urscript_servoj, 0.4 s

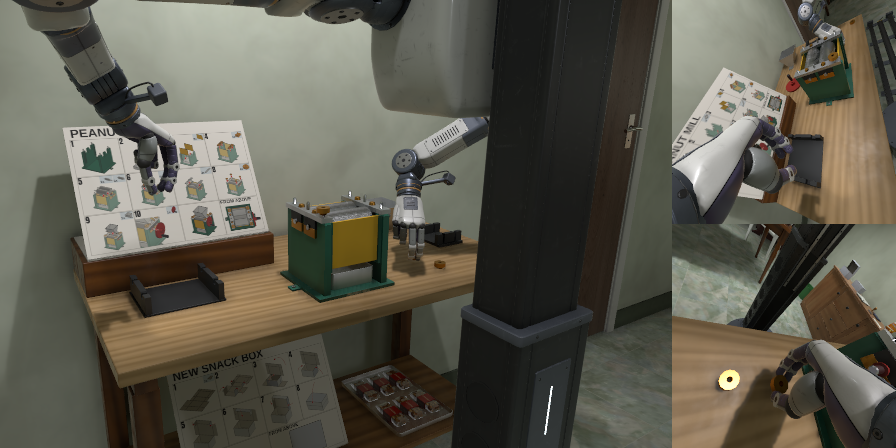R joints 52 41 -96 80 104 -66 -116, 374 -204 827, 1 0 -100, -81 58 -1, 21, tips 15 28 124, 24 65 125, 6 63 126, -10 40 58, -21 40 53. L joints 74 92 -98 110 114 -40 -55, 407 389 1049, 0 0 -100, -57 82 0, 17, tips 15 -31 124, 24 -63 126, 7 -63 125, -10 -40 66, -21 -39 60. Torso joints 876. Base. Camera -586 644 1261, 81 -52 -28, -54 -84 1
servoj([0.9110, 0.7214, -1.6813, 1.3966, 1.8128, -1.1551, -2.0273]) # right
rq_move(201) # right
set_thumb([0.015, 0.028, 0.124]) # right
set_index([0.024, 0.065, 0.125]) # right
set_middle([0.006, 0.063, 0.126]) # right
set_ring([-0.010, 0.040, 0.058]) # right
set_little([-0.021, 0.040, 0.053]) # right
servoj([1.2923, 1.6062, -1.7175, 1.9279, 1.9890, -0.6965, -0.9613]) # left
rq_move(210) # left
set_thumb([0.015, -0.031, 0.124]) # left
set_index([0.024, -0.063, 0.126]) # left
set_middle([0.007, -0.063, 0.125]) # left
set_ring([-0.010, -0.040, 0.066]) # left
set_little([-0.021, -0.039, 0.060]) # left
set_torso([0.876])
set_base([0.000, 0.000, 0.0000])

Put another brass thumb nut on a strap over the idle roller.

servoj([0.9517, 0.7275, -1.6845, 1.4227, 1.8053, -1.2375, -2.0807]) # right
rq_move(240) # right
set_thumb([0.016, 0.041, 0.121]) # right
set_index([0.023, 0.060, 0.123]) # right
set_middle([0.006, 0.056, 0.124]) # right
set_ring([-0.010, 0.041, 0.057]) # right
set_little([-0.021, 0.041, 0.052]) # right
servoj([1.2810, 1.5801, -1.7133, 1.9705, 1.8670, -0.6334, -0.7711]) # left
rq_move(155) # left
set_thumb([0.015, -0.020, 0.125]) # left
set_index([0.024, -0.073, 0.126]) # left
set_middle([0.007, -0.073, 0.125]) # left
